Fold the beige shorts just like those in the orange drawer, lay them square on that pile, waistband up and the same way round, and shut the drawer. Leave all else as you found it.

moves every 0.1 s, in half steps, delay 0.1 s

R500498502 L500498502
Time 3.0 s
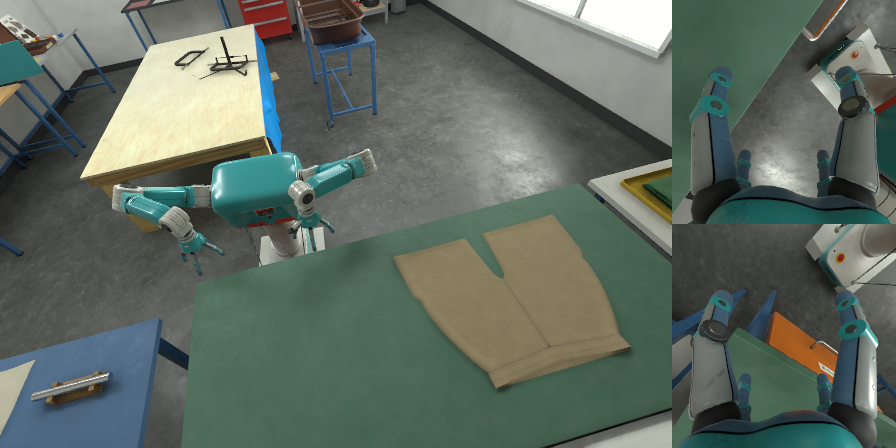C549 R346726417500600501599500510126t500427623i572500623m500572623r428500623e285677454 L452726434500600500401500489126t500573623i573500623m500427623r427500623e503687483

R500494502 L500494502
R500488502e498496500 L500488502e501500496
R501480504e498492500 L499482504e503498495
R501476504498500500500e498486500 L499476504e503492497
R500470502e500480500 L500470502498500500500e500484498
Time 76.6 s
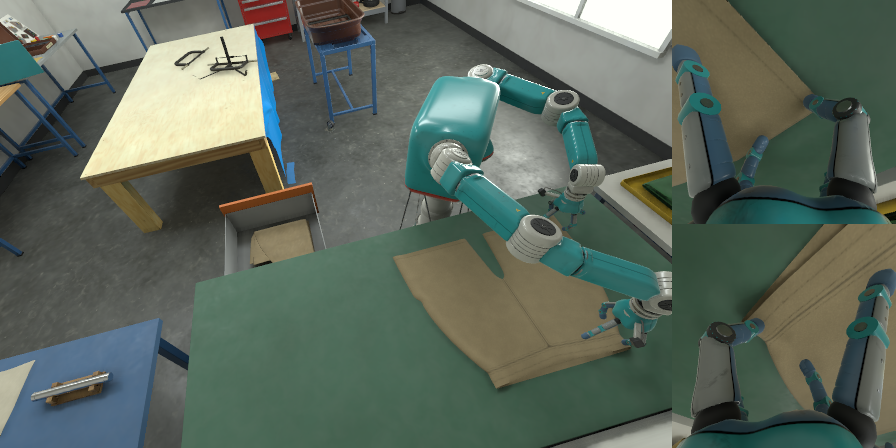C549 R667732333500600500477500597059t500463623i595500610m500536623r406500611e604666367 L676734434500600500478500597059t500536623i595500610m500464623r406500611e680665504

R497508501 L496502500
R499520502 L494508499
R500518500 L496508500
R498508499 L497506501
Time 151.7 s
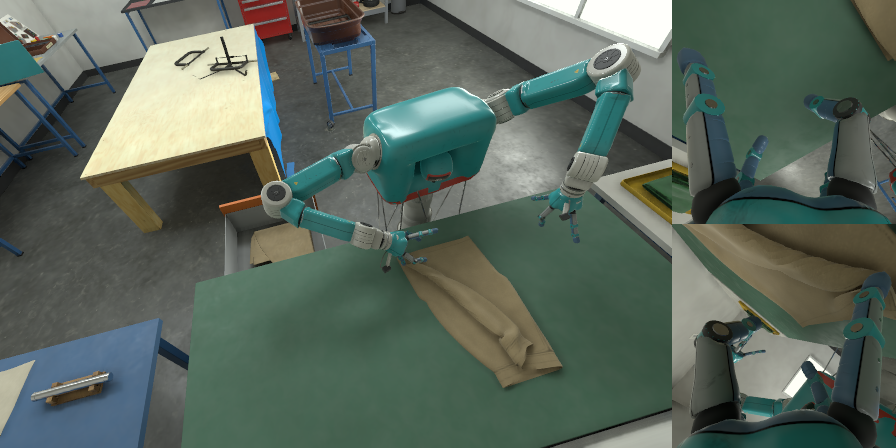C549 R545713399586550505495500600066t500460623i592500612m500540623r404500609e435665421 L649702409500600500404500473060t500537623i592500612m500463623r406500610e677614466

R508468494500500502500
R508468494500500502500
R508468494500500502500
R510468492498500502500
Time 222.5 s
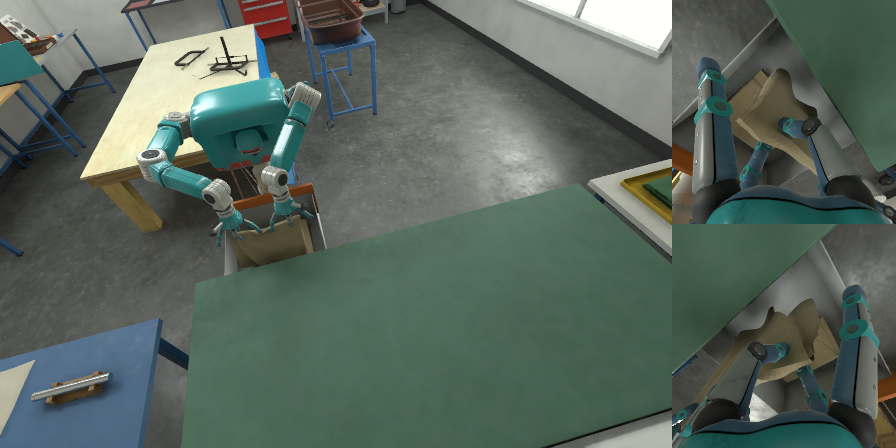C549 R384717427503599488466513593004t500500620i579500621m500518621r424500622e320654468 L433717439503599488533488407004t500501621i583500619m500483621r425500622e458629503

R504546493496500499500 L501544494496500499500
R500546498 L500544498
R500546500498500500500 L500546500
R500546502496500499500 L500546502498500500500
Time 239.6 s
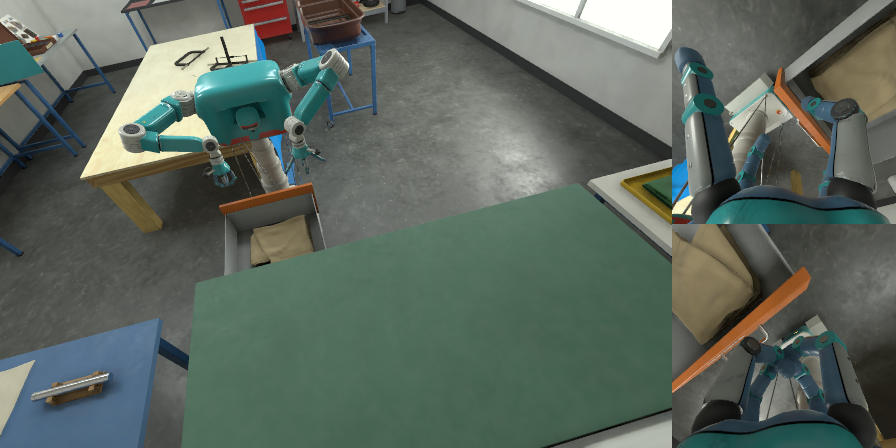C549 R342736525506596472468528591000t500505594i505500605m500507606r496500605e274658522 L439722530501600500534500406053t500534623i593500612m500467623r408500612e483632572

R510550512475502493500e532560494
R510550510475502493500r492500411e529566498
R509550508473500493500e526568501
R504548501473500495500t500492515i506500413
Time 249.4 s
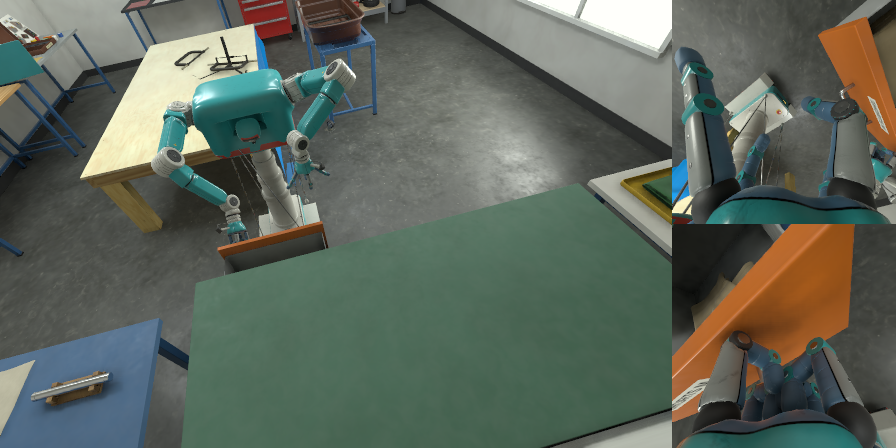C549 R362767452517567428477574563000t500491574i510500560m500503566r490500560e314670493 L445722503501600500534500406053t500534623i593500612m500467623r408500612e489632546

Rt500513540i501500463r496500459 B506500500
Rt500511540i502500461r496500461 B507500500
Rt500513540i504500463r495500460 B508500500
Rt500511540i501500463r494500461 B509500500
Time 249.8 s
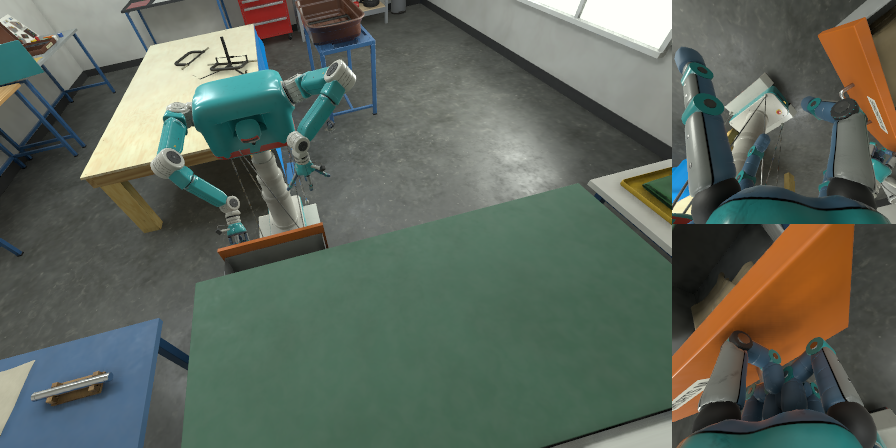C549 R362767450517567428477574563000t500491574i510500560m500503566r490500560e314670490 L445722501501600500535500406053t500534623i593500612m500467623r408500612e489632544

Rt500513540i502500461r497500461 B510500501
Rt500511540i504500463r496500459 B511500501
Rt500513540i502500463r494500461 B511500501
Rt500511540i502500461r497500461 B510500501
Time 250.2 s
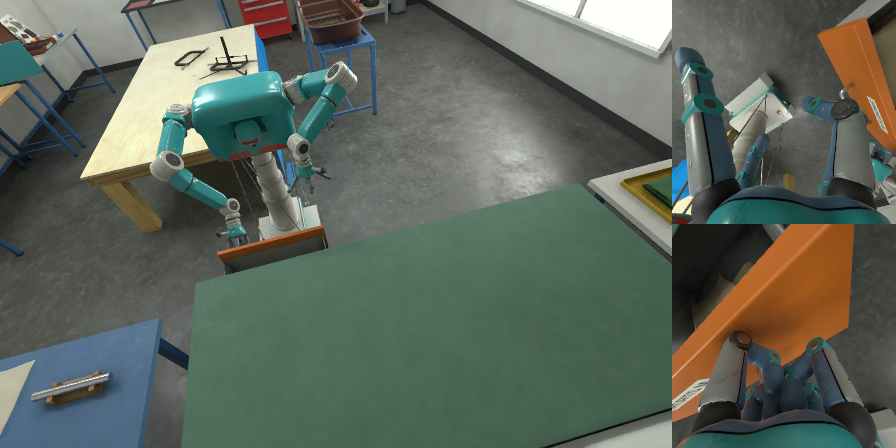C549 R363767446517567428477574563000t500491574i510500560m500503566r490500560e315670486 L446722497501600500535500406053t500534623i593500612m500467623r408500612e490632539

Rt500513540i504500463r496500459 B509500501
Rt500511540i502500463r495500461 B509500501
Rt500513540i503500461r497500461 B508500501
Rt500511540i504500463r496500459 B507500501
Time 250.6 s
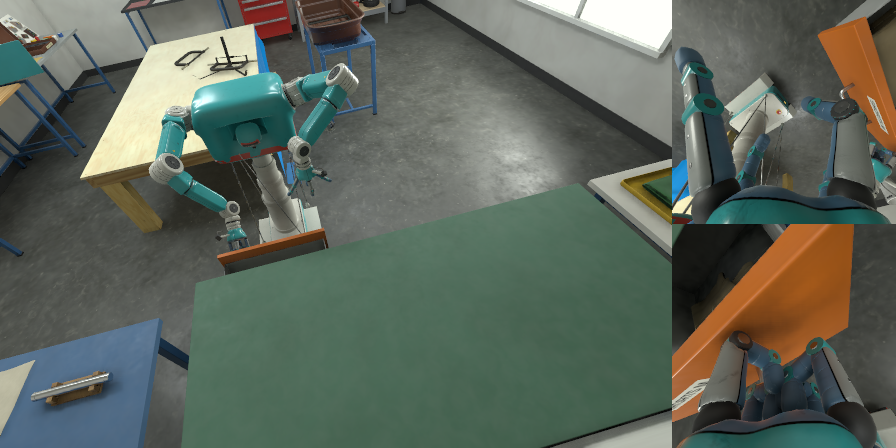C549 R364767442517567428477574563000t500491574i510500560m500503566r490500560e316670482 L447722493501600500535500406053t500534623i593500612m500467623r408500612e491632535

Rt500513540i502500463r496500461 B505500500
Rt500511540i503500461r495500460 B504500500
Rt500513540i504500463r494500461
Rt500511540i502500463r497500461
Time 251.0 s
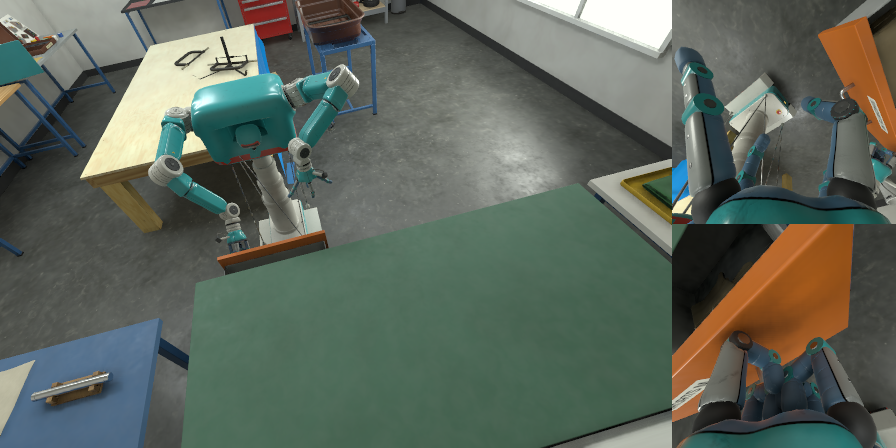C549 R365767439517567428477574563000t500491574i510500560m500503566r490500560e317670480 L447722491501600500535500406053t500534623i593500612m500467623r408500612e492632533

Rt500513540i503500462r496500459 B501500500
Rt500511540i502500461r494500461 B503500500
Rt500513540i502500463r497500461 B505500500
Rt500511540i501500463r496500459 B506500500
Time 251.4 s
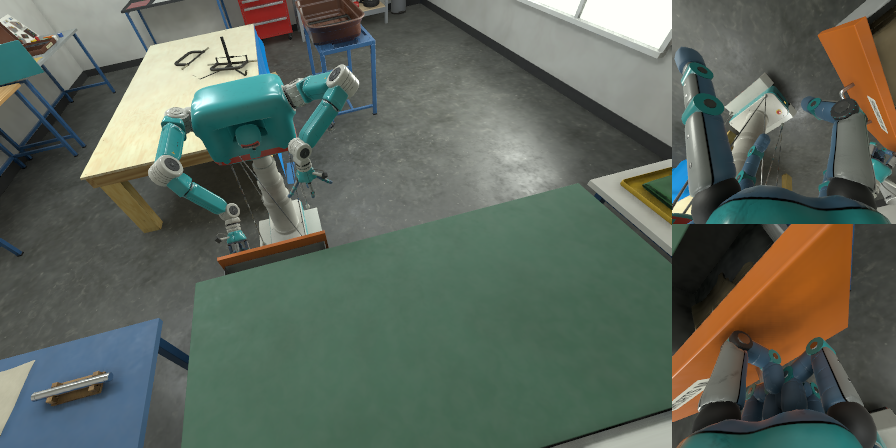C549 R365767439517567428477574563000t500491574i510500560m500503566r490500560e317670479 L447722490501600500535500406053t500534623i593500612m500467623r408500612e492632532

Rt500513540i502500461m500502451r495500461 B507500500
Rt500511540i504500463r497500461 B509500500
Rt500513540i501500463r496500459 B510500500
Rt500511540i502500461r496500461 B510500500
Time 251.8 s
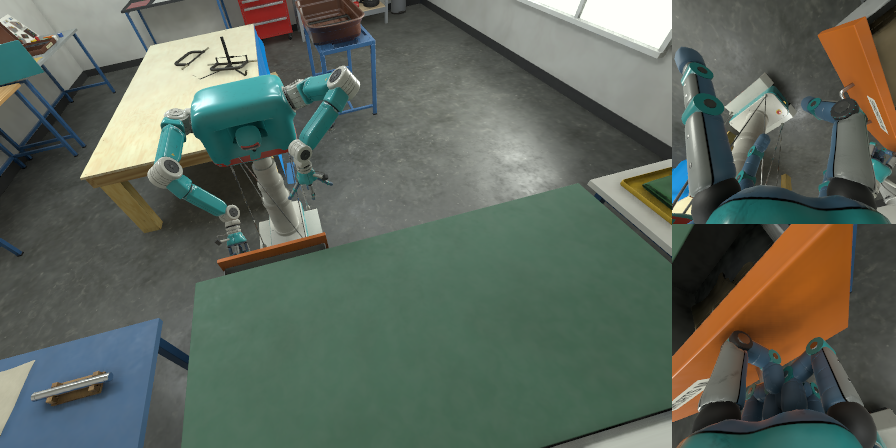C549 R365767436517567428477574563000t500491574i510500560m500503566r490500560e317670476 L448722487501600500535500406053t500534623i593500612m500467623r408500612e492632529

Rt500513540i504500463r495500460 B510500500
Rt500511540i502500463r494500461 B510500500
Rt500513540i502500461r497500461 B510500500
Rt500511540i504500463r496500459 B510500500
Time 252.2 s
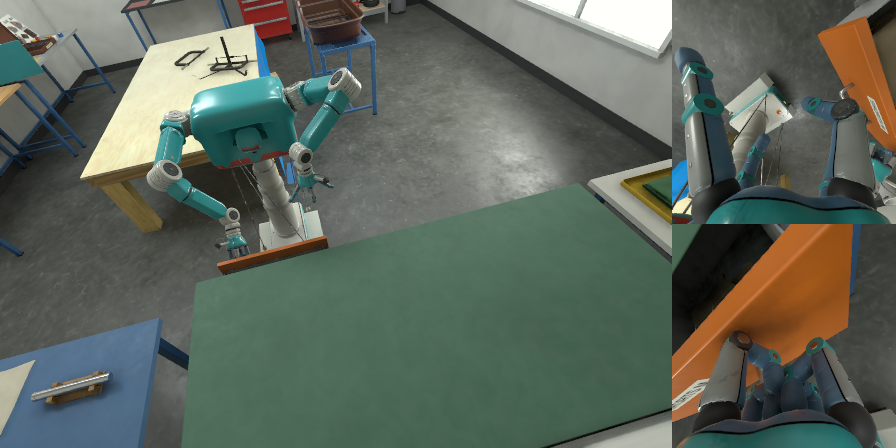C549 R366767431517567428477574563000t500491574i510500560m500503566r490500560e318670472 L449722482500600500535500406053t500534623i593500612m500467623r408500612e493632525

Rt500513540i502500463r494500461 B509500500
Rt500511540i503500461r497500461 B507500500
Rt500513540i504500463r496500459 B506500500
Rt500511540i502500463r495500461 B505500500
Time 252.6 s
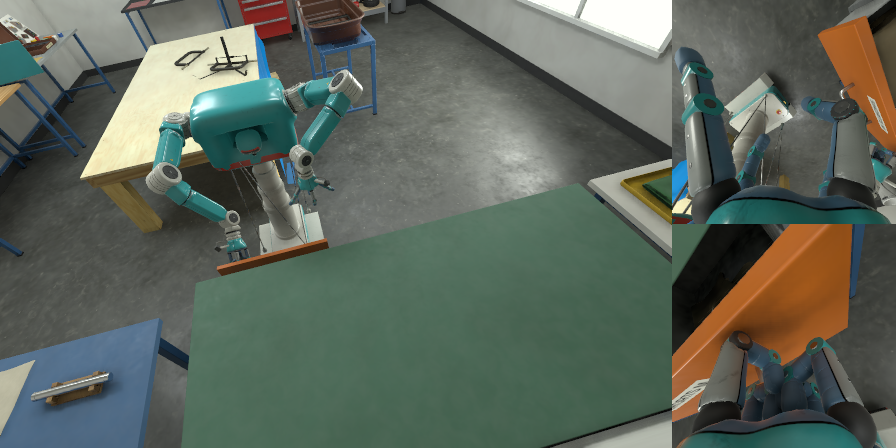C549 R367767427517567428477574563000t500491574i510500560m500503566r490500560e319670468 L450722479500600500535500406053t500534623i593500612m500467623r408500612e494632522

Rt500513540i503500461r497500461 B503500500
Rt500511540i504500463r496500459
Rt500513540i502500463r496500461 B502500500
Rt500511540i503500462r495500460 B505500500
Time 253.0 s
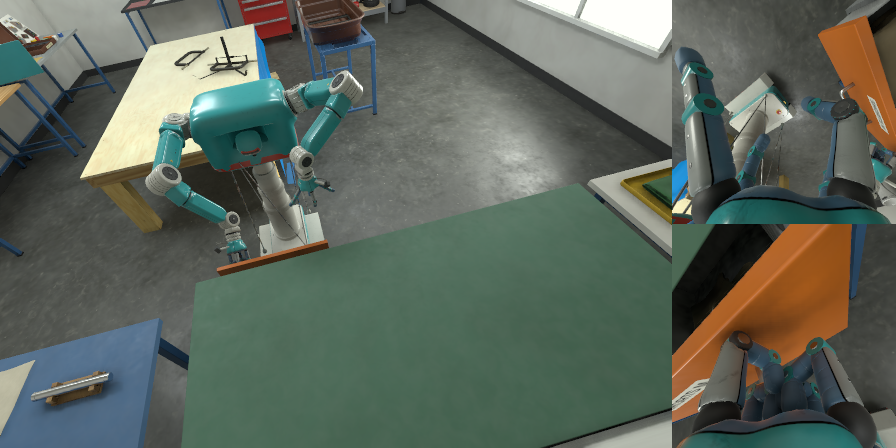C549 R367767426517567428477574563000t500491574i510500560m500503566r490500560e319670467 L450722477500600500535500406053t500534623i593500612m500467623r408500612e494632520

Rt500513540i502500461r494500461 B507500500
Rt500511540i502500463r497500461 B506500500
Rt500513540i501500463r496500459 B505500500
Rt500511540i502500461r494500461
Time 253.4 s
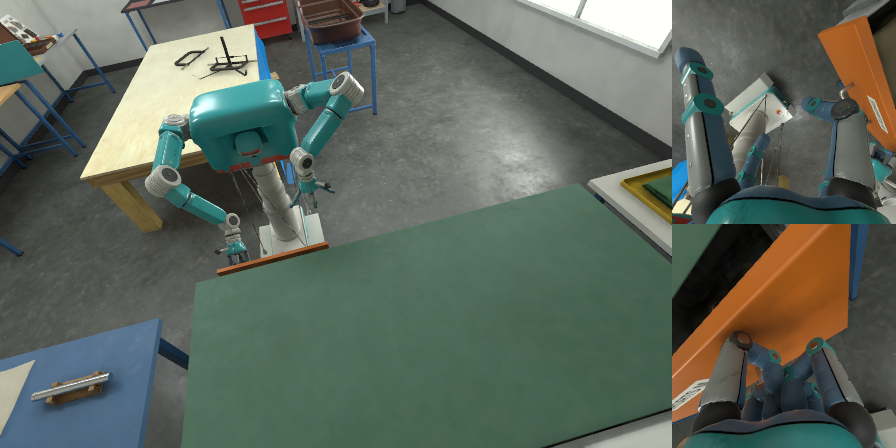C549 R368767424517567428477574563000t500491574i510500560m500503566r490500560e320670464 L451722475500600500535500406053t500534623i593500612m500467623r408500612e495632518

Rt500513540i504500463r497500461
Rt500511540i501500463r496500459
Rt500513540i502500461r495500461
Rt500511540i504500463r497500461
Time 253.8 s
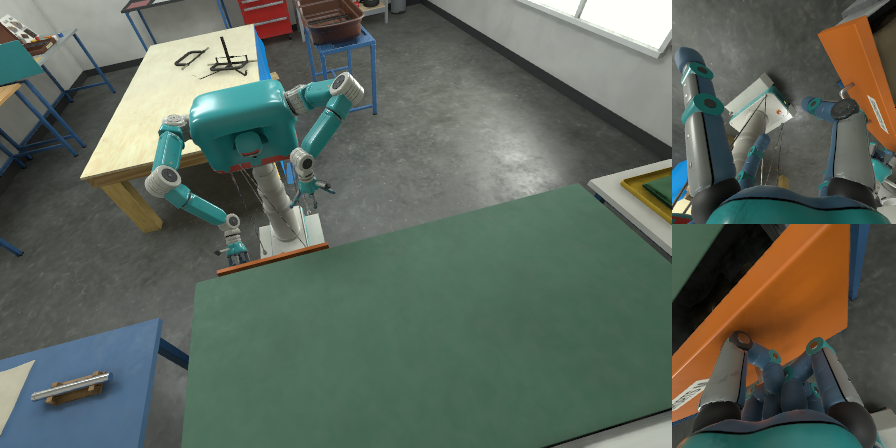C549 R368767423517567428477574563000t500491574i510500560m500503566r490500560e320670464 L451722474501600500535500406053t500534623i593500612m500467623r408500612e495632517

Rt500513540i502500463r496500459
Rt500511540i502500461r496500461
Rt500513540i504500463r495500460
Rt500511540i502500463r494500462
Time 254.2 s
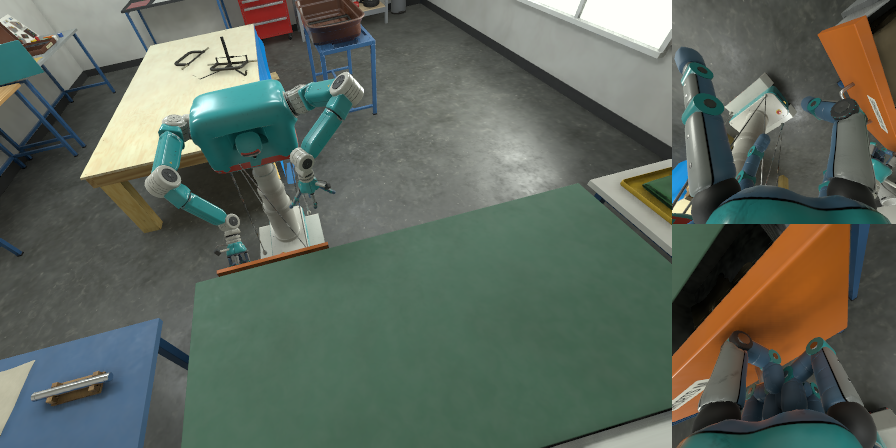C549 R368767423517567428477574563000t500491574i510500560m500503566r490500560e320670464 L451722474501600500535500406053t500534623i593500612m500467623r408500612e495632517

Rt500513540i503500461r497500461
R500498500500500500500t500511540i504500463r496500459
R501498496t500513540i502500463r494500461
R502496490t500511540i503500461r497500461
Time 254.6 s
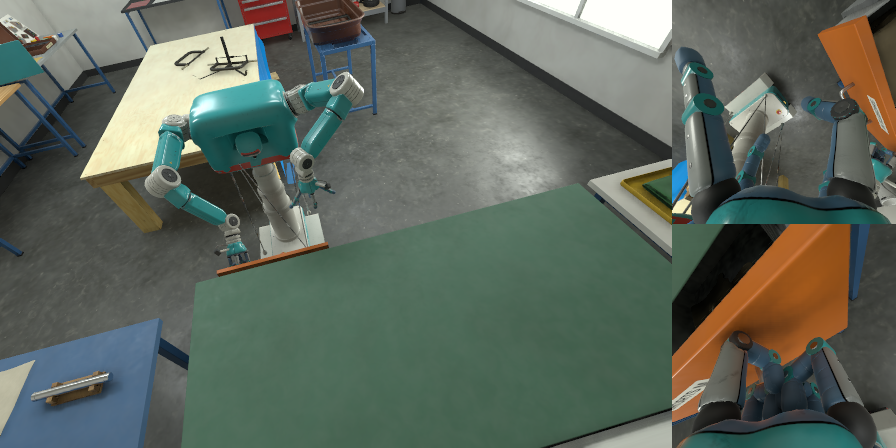C549 R368767423517567427477574563000t500491574i510500560m500503566r490500560e320670464 L451722474500600500535500406053t500534623i593500612m500467623r408500612e495632517

R502496488t500513540i504500463r496500459
R502496488t500511540i502500463r495500461
R502498488t500513540i503500462r497500461
R503498486i502500461r496500459
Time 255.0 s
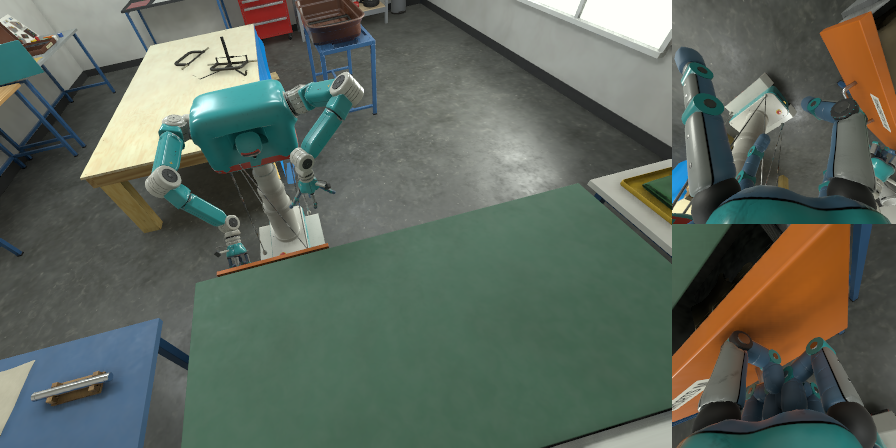C549 R368767421517567427477574563000t500491574i510500560m500503566r490500560e320670464 L451722474501600500535500406053t500534623i593500612m500467623r408500612e495632517

R502496488t500515538i502500463r496500461
R502496488t500513539i501500463r495500460
R502496488i502500461r494500462
R502498488t500515538i504500463r497500461e494506501
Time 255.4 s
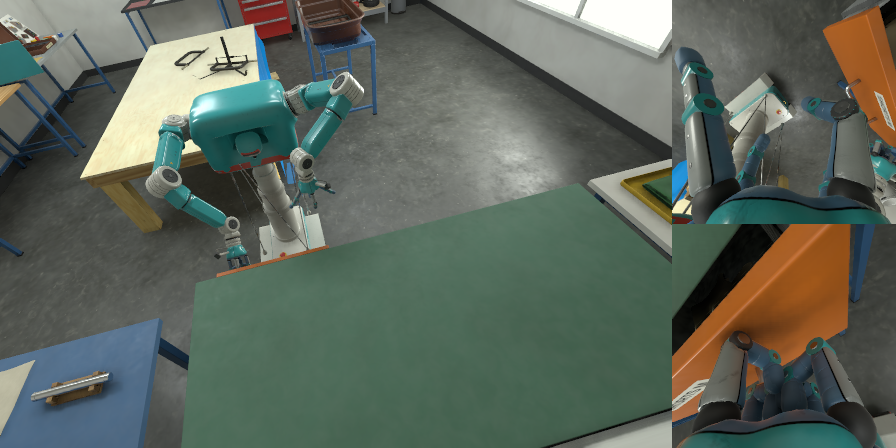C549 R369767419517567427477574563000t500491574i510500560m500503566r490500560e320670464 L451722474501600500535500406053t500534623i593500612m500467623r408500612e495632517

R502498488i501500463r496500459e490512500
R502498488t500514538i502500461r494500461e492510500
R502498490t500511540i504500463r497500461
R502496492i502500463r496500459
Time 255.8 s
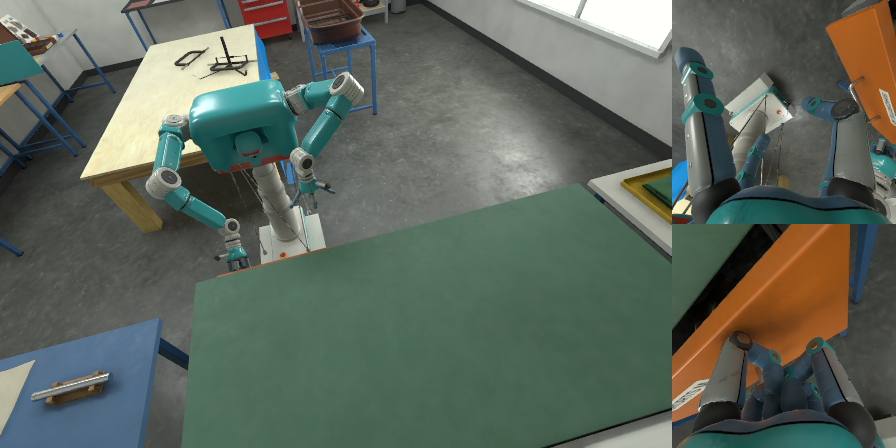C549 R370767416517566427477575562000t500491574i510500560m500503566r490500560e319672464 L451722474501600500535500406053t500534623i593500612m500467623r408500612e495632517

R502496492t500513539i502500461r495500461
R502496492t500514538i504500463r497500461
R502498492t500511540i502500463r496500459
R502498492t500513540i503500461r496500461
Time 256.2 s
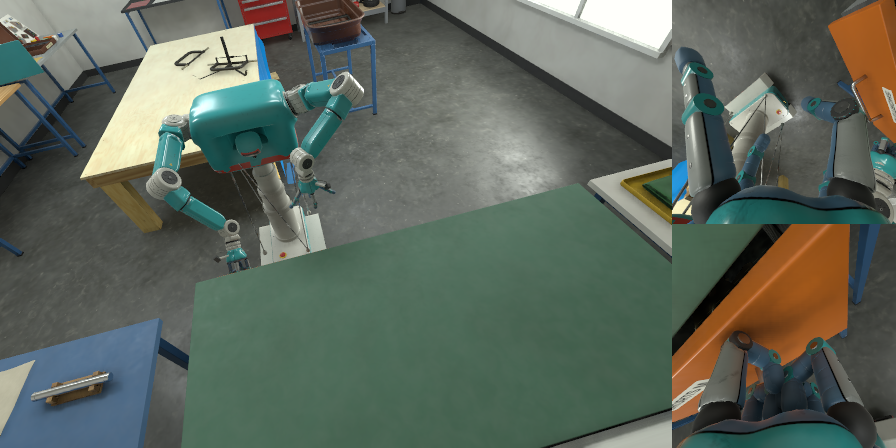C549 R370767414517566427477574563000t500491574i510500560m500503566r490500560e319673464 L451722474501600500535500406053t500534623i593500612m500467623r408500612e495632517

R502498492i504500463r495500460
R502498492t500515538i502500463r494500462
R501498494t500513539i503500461r497500461
R501496494i504500463r496500459
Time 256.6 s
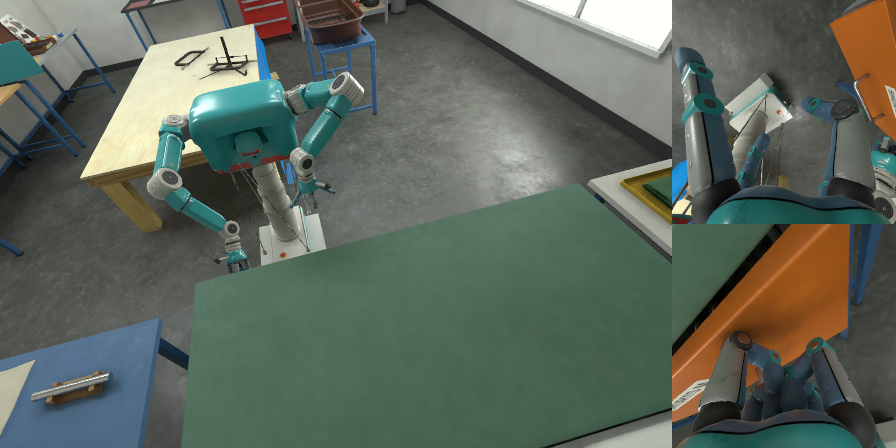C549 R370767413517566427477575562000t500491574i510500560m500503566r490500560e319673464 L451722474501600500535500406053t500534623i593500612m500467623r408500612e495632517

R501496494t500515538i502500463r494500461
R502498492i503500462r497500461
R502498492t500514538i502500461r496500459
R502498492t500511540i502500463r495500461
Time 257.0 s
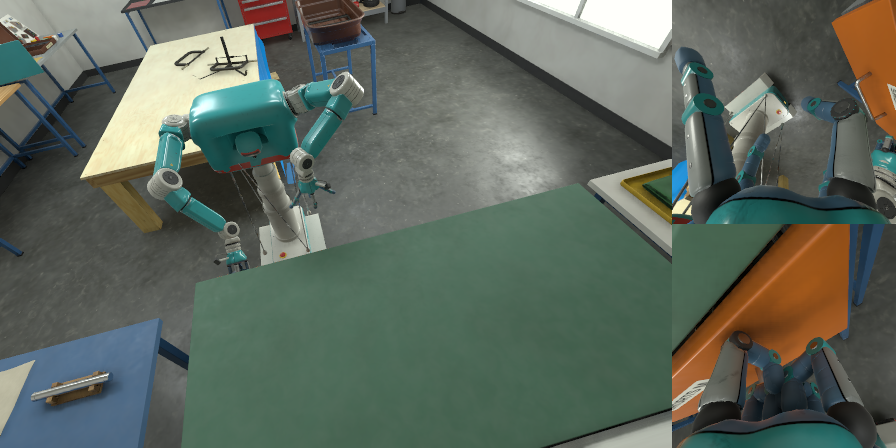C549 R371767412517566427477575562000t500491574i510500560m500503566r490500560e320673464 L451722474501600500535500406053t500534623i593500612m500467623r408500612e495632517

R501498494i501500463r497500461
R502496492t500513539i502500461r496500459
R502496492t500514538i504500463r496500461
R502498492t500511540i501500463r495500460
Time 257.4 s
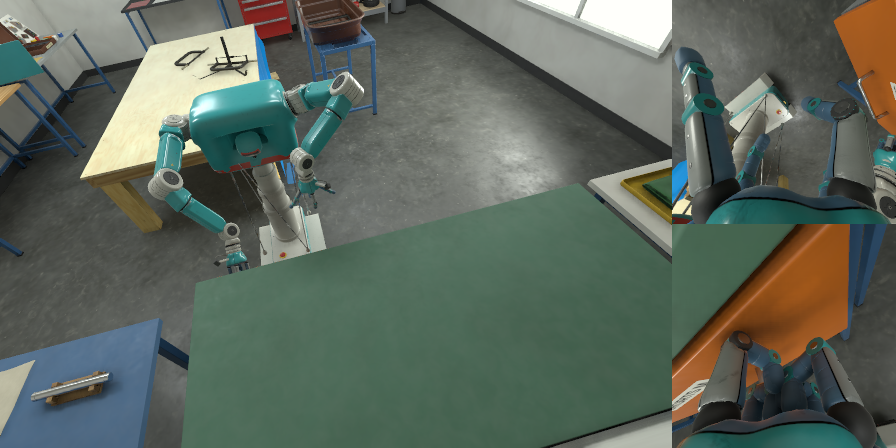C549 R371767410517566427477574563000t500491574i510500560m500503566r490500560e320674464 L451722474501600500535500406053t500534623i593500612m500467623r408500612e495632517

R501498494t500513540i502500461r494500462
R501498494i504500463r497500461
R502498492t500515538i502500463r496500459
R502498490t500513539i502500461r494500461
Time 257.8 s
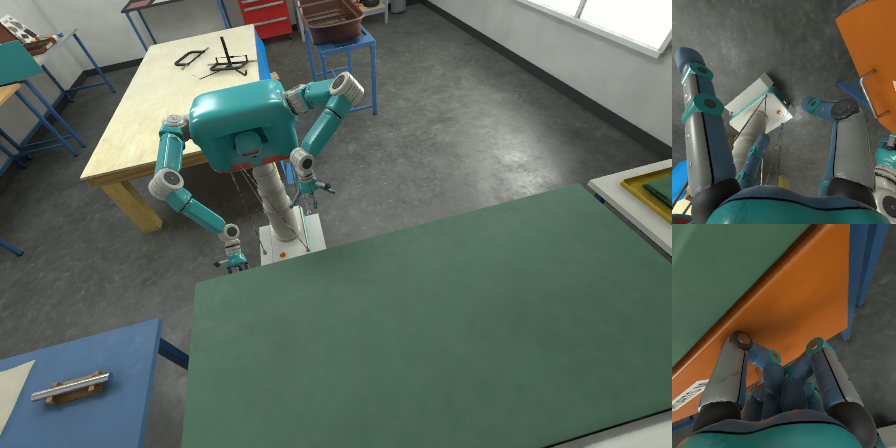C549 R371767409518566427477575562000t500491574i510500560m500503566r490500560e320674464 L451722474501600500535500406053t500534623i593500612m500467623r408500612e495632517

R500498500i504500463r497500461
Rt500515538i502500463r496500459
Ri503500461r495500461
Rt500514538i504500463r497500461
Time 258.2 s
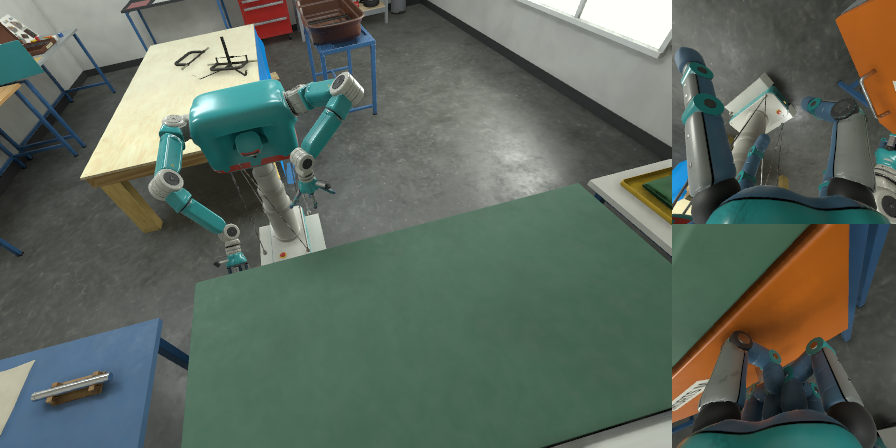C549 R371767409518566427477575562000t500491574i510500560m500503566r490500560e320674464 L451722474500600500535500406053t500534623i593500612m500467623r408500612e495632517

Rt500511540i502500463r496500459
Ri503500461r496500461
R498496508t500513539i504500463r495500460
R494492531t500514538i502500463r494500462
R489488555t500507538i503500462r497500461
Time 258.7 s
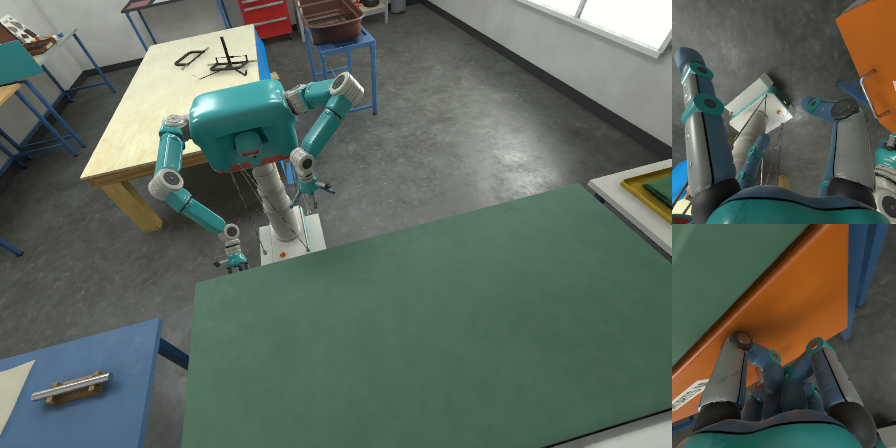C549 R371766409517566427477575562000t500491574i510500560m500503566r490500560e320674464 L451722474500600500535500406053t500534623i593500612m500467623r408500612e495632517

R485486564t500506537i502500461r496500459e482480496
R485484562502500500500t500505536i502500463r494500461e486476497
R483474556510500502500t500507534i503500462r497500461e487462495
R480464549518500504500t500506534i502500461r496500459
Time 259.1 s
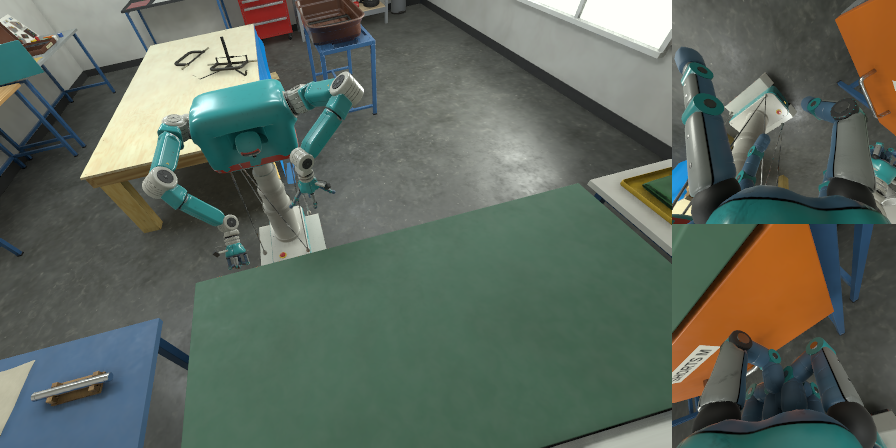C549 R368764421517567428477574563000t500491574i510500560m500502566r490500560e316670463 L451722474500600500535500406053t500534623i593500612m500467623r408500612e495631517

R477456544523500507500t500503536i502500463r494500461
R477454544525500507500t500505536i503500462r497500461
R477456544525500507500t500506534i502500461r496500459e467446502
R477456542525500505500t500504535i502500463r496500461e466454505
